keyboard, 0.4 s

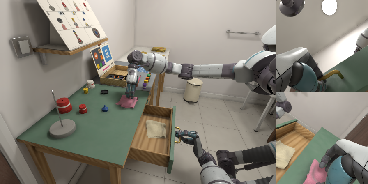R -22 495 851, -1 100 -8, -23 -8 -97, 41, tips 21 28 153, 30 89 154, 6 89 155. L 261 640 638, -96 -18 22, -17 98 5, 0, tips 20 -52 153, 26 -64 154, 6 -59 153. Base. Camera 1359, 2 49 87, 100 -3 0

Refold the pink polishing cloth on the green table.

R> d13 r2 s16 i4 l1
